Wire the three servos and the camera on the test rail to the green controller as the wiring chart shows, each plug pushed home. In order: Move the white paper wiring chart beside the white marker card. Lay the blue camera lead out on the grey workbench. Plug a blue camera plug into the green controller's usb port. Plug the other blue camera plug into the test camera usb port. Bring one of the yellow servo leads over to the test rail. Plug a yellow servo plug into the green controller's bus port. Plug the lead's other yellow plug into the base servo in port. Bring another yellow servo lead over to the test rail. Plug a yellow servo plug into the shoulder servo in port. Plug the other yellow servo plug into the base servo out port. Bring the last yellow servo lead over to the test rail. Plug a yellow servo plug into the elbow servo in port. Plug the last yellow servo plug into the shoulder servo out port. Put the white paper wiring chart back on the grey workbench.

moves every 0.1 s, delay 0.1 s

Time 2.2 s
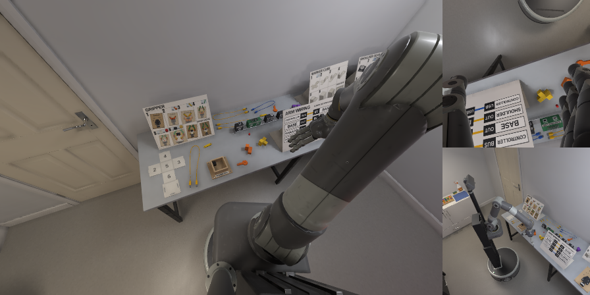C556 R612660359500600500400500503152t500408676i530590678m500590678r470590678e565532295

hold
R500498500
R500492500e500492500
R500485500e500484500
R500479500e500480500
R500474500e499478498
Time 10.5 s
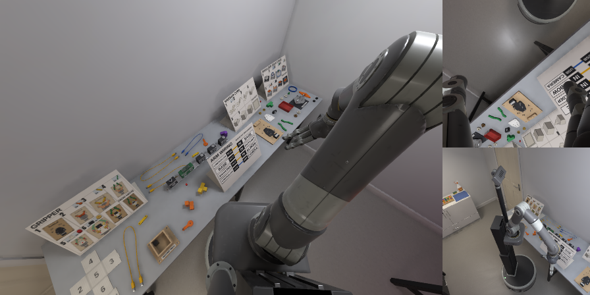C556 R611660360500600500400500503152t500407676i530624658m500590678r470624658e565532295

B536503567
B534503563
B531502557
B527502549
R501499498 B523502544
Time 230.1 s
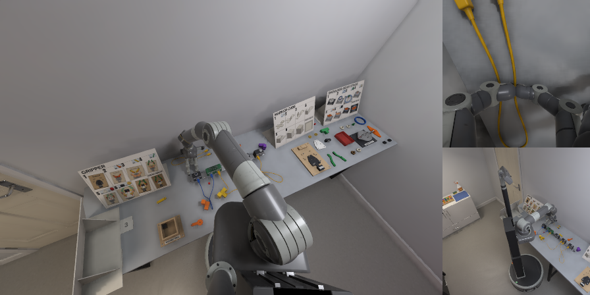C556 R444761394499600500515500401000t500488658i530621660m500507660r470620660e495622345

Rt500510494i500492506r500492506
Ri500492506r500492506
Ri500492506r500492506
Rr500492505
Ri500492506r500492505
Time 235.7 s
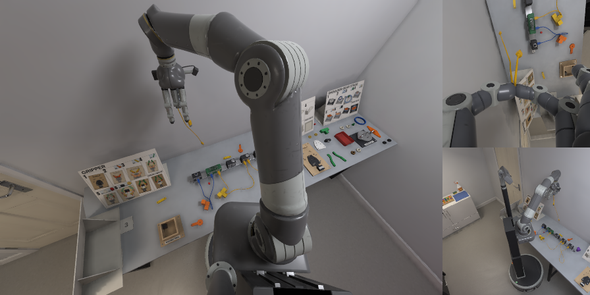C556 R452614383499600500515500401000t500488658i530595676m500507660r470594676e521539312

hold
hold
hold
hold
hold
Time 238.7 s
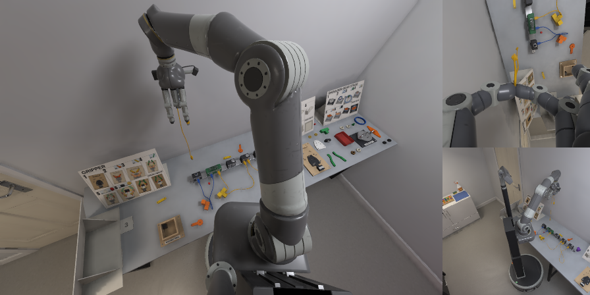C556 R452614383499600500515500401000t500488658i530595676m500507660r470594676e521539312

hold
hold
R502500499500501500500
R505500498500502500500
R511499496500504500500
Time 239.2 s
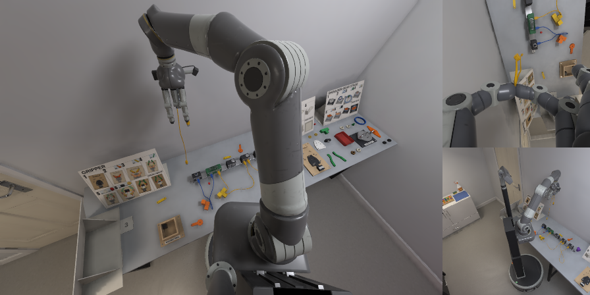C556 R453615383499600500514500401000t500488658i530595676m500507660r470594676e522539311

R517499494500506500500
R524499492500508500500
R528499489499510500500
R535499488500513499500
R541500487500515499500
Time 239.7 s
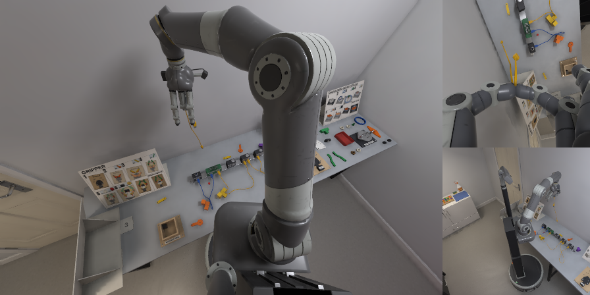C556 R464614379499600500499500400000t500488658i530595676m500507660r470594676e529532302

R547500486499517500500
R553499486499519500500
R560499486500521500500
R565499487500523500500
R571499488499526500500
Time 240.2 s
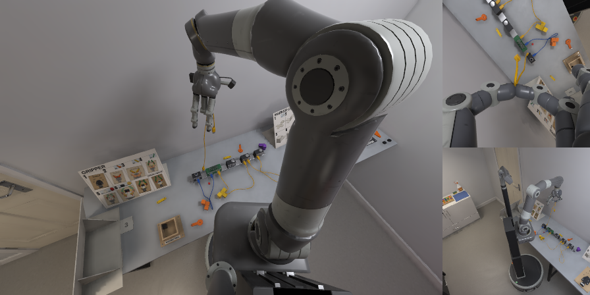C556 R497614371499600501459501409000t500488658i530595676m500507660r470594676e537524282

R576500490499527499500
R579500494499528499500
R579500498499529499500
R579500505499529499500
R578500511499528499500
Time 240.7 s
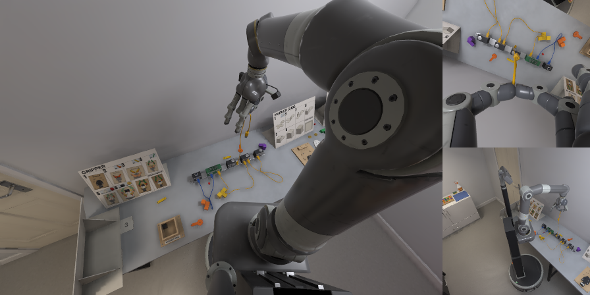C556 R540614369499600500418500443000t500488658i530595676m500507660r470594676e541522273

R576501517499528499500
R573503520500528499500
R568507522500528499500
R562511523500528499500
R555514524500526499500
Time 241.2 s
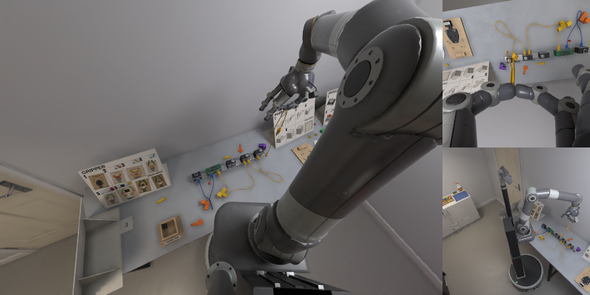C556 R576616379499600499401499489000t500488658i530595676m500507660r470594676e551526288

R549514525501524499500
R542514524501522499500
R536514522501520499500
R530514521501518499500
R525514520501516499500
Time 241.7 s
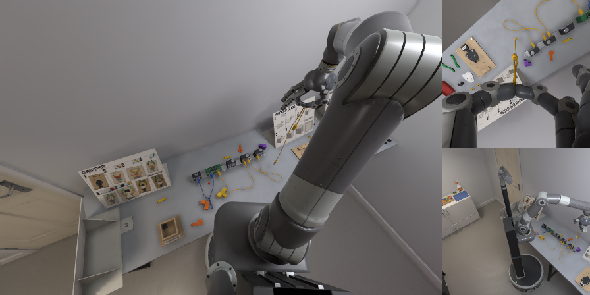C556 R600624391499600499405500532000t500488658i530595676m500507660r470594676e561536305

R518514517501513499500
R513514513501511499500
R507514509501508499500
R503514505501506500500
R501510502501504500500
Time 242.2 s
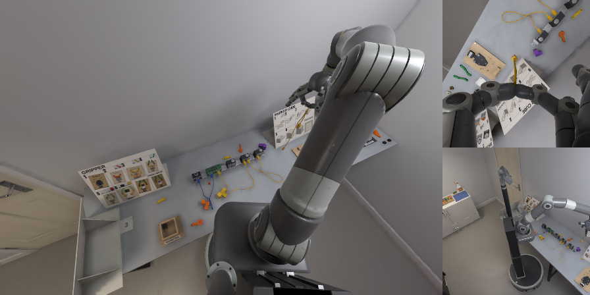C556 R609633398500600500415500553000t500488658i530595676m500507660r470594676e565542312

R501507500500503500500
R500503500
hold
hold
hold
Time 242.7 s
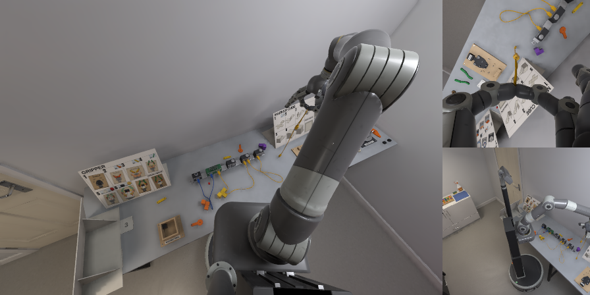C556 R609635398500600500417500556000t500488658i530595676m500507660r470594676e566542313

hold
hold
R503502495
R507504490
R514506482
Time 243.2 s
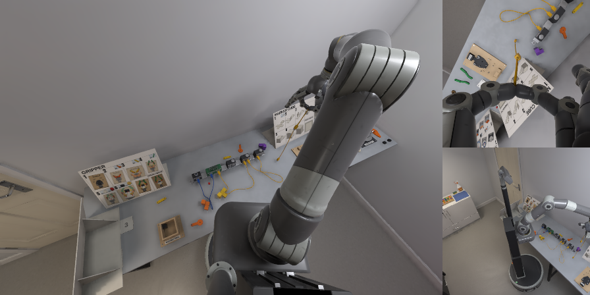C556 R610636396500600500417500556000t500488658i530595676m500507660r470594676e566541312

R519508476
R521510473
R520510473
R520510473
R520511473
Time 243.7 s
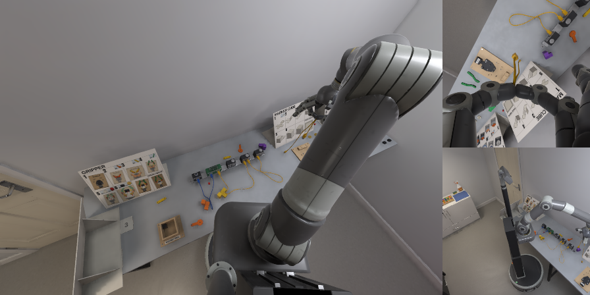C556 R620641384500600500417500556000t500488658i530595676m500507660r470594676e569539306

R520512474
R520513475
R519517475
R518522475500501499500
R518527473500505499500
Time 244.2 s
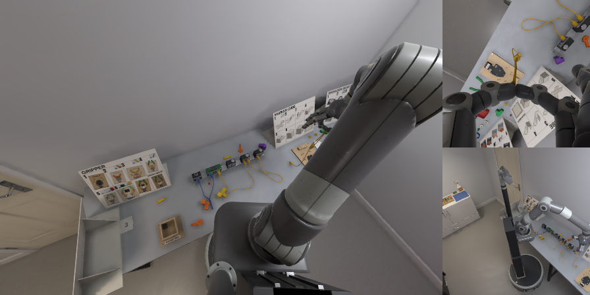C556 R631649370500600500417500556000t500488658i530595676m500507660r470594676e573538302

R517530471500510500500
R512534471500518500500
R504536473500525500500
R491535478500528500500
R479534483500528499500
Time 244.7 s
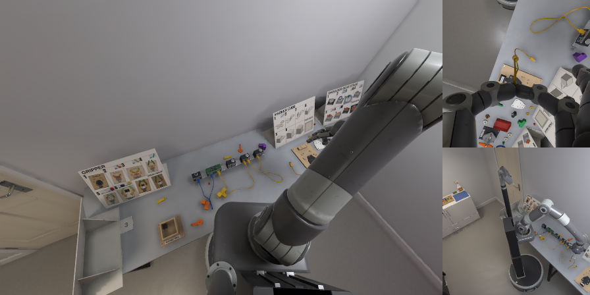C556 R637667355499600500439500579000t500488658i530595676m500507660r470594676e577540303

R470532488500526499500
R465530491500525500500
R463528494500524500500
R462527496500523500500
R460527498500522500500
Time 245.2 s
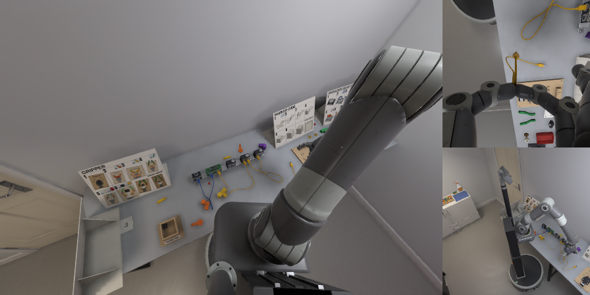C556 R619684349500600500484500599000t500488658i530595676m500507660r470594676e570540308

R459526499500521500500
R459526502500521500500
R459525504500521500500
R459525506500520500500
R458525508501519500500
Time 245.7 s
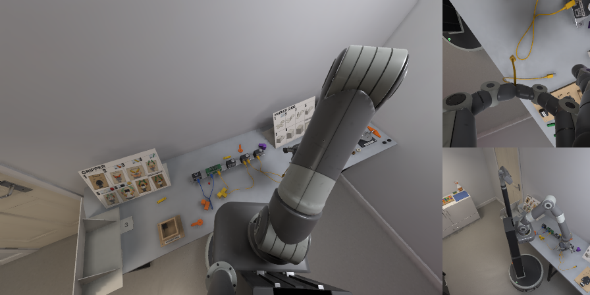C556 R597699350500600499525501597000t500488658i530595676m500507660r470594676e561544318

R459525509501519500500
R461526510500518500500
R467530508500515500500
R474534503501512500500
R487536492501507500500
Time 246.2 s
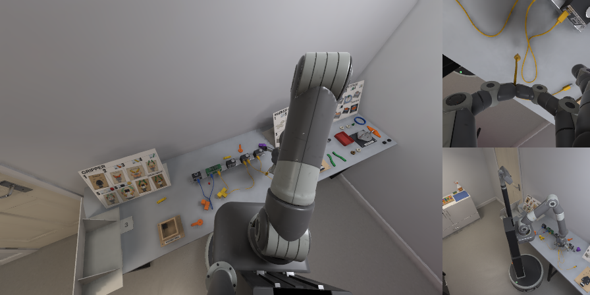C556 R577715354501600499556500583000t500488658i530595676m500507660r470594676e553554330

R498538482500503501500
R503537474
R504536469
R504536469
R504538472501500500500
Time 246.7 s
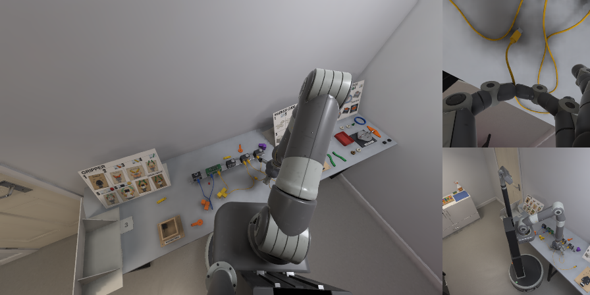C556 R576737341500600499560501580000t500488658i530595676m500507660r470594676e575570335

R503539473
R503537475e547541492
R503528481
R502518488
R500509495
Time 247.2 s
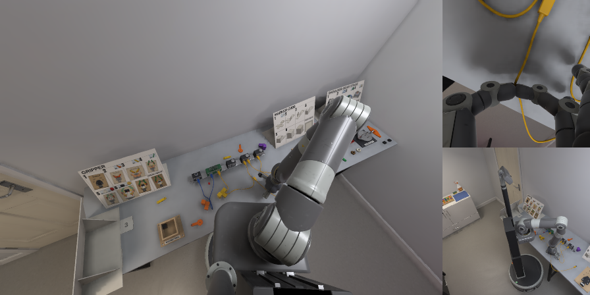C556 R577754330500600499560501580000t500488658i530595676m500507660r470594676e595588333

hold
hold
hold
hold
R500500500r500501500
Rt500505496i500508497m500491494r500508496
